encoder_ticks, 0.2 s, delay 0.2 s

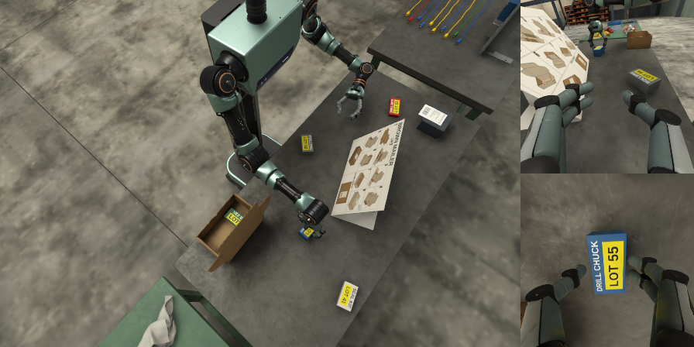R joints 29 11 66 10 -95 2, 565 -327 854, 0 0 -100, 99 -10 0, 59, tips 0 -39 145, 12 37 146, -12 37 146. L joints -13 34 89 111 -75 -19, 392 215 926, 21 -94 -27, -97 -17 -15, 40, tips 0 29 146, 12 -27 147, -12 -28 147. Torso joints 805. Base. Camera 634 -643 2093, -30 28 -91, 78 63 -6
2373,2171,2798,2156,971,2066,59,0,-39,145,12,37,146,-12,37,146,1901,2433,3063,3315,1195,1827,40,0,29,146,12,-27,147,-12,-28,147,805,0,0,2048

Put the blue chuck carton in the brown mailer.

2372,2167,2773,2152,999,2063,45,0,-31,145,12,32,147,-12,29,146,1901,2433,3063,3315,1195,1826,39,0,29,146,12,-27,146,-12,-28,147,805,0,0,2048
